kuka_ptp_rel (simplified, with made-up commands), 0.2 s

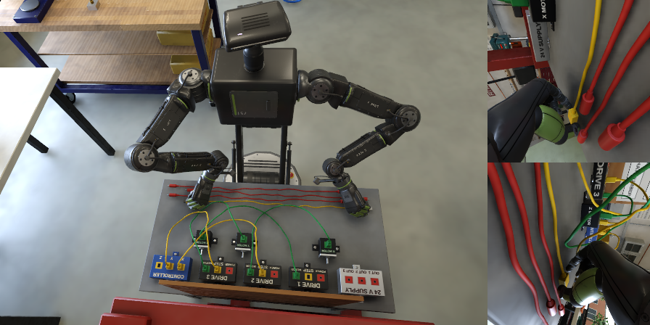R joints 90 26 -141 131 29 -107 93, 356 -257 13, 9 -76 -64, 98 17 -6, 16, tips 15 25 124, 15 69 125, 7 44 74, -10 40 66, -21 39 60. L joints 28 74 -69 129 -3 -92 48, 350 431 13, -2 77 -64, -100 2 6, 16, tips 15 -25 124, 15 -68 125, 6 -43 74, -10 -40 66, -21 -39 60. Torso joints 456. Base. Camera 756 77 1137, -46 -10 -88, -8 99 -8

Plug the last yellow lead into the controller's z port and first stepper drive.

R: GRIP(11.0)
R: SET_thumb({thumb_x -0.3, thumb_y 3.3, thumb_z 1.1})
R: SET_index({index_x -0.1, index_y -3.7, index_z 0.6})
L: GRIP(9.8)
L: SET_thumb({thumb_x -0.8, thumb_y -4.6, thumb_z 0.0})
L: SET_index({index_x -0.5, index_y 5.2, index_z -0.2})
